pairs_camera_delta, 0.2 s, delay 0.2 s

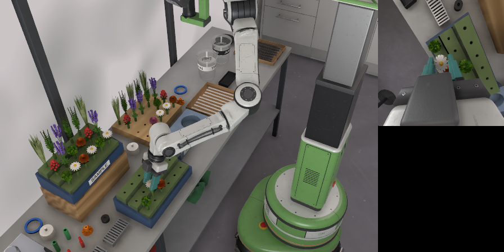R -149 219 1590, -22 83 51, -63 -52 58, 34. Base. Camera 2192, -5 -71 -70

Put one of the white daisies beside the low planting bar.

position x=+2 y=+6 z=+4 grip=-1 | base forward=+0 left=+0 turn_left=+0.0
